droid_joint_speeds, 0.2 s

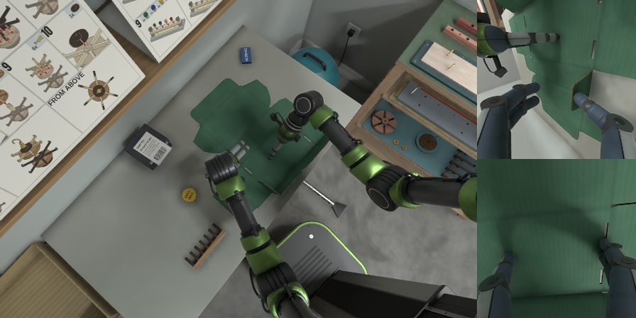R joints 4 10 83 40 -98 84, 522 -180 16, 1 0 -100, 10 -99 0, 126, tips 0 -75 146, 12 74 147, -12 74 147. L joints -15 14 87 1 -88 -70, 587 -8 98, 21 -70 -68, 8 71 -70, 52, tips 0 36 146, 12 -34 146, -12 -34 146. Torso joints 740. Base. Camera 328 210 1159, 22 -18 -96, -66 -75 -1

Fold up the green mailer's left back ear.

[0.00, 0.00, 0.00, 0.00, 0.00, 0.00, 0.08, 0.000, 0.000, 0.000, 0.000, 0.000, 0.000, 0.000, 0.000, 0.000, -0.18, 0.10, -0.20, -0.04, 0.11, 0.17, 0.59, 0.000, 0.003, -0.005, 0.000, 0.000, 0.000, 0.000, 0.000, 0.000, 0.000, 0.000, 0.000, 0.00]
